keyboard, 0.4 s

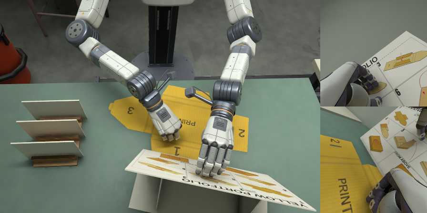R 79 820 376, 22 97 -5, 58 -17 -80, 0, tips 21 44 81, 20 43 123, 6 43 74, -10 40 67, -22 38 60. L 129 645 199, -23 66 -72, 21 75 62, 21, tips 15 -29 124, 21 -65 126, 4 -66 126, -13 -65 121, -27 -67 109. Camera 832, 3 86 51, 100 -3 0

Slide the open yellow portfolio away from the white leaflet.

R> index 0 -1 0 L> d1 r4 w5 k1 z3 middle 0 1 0
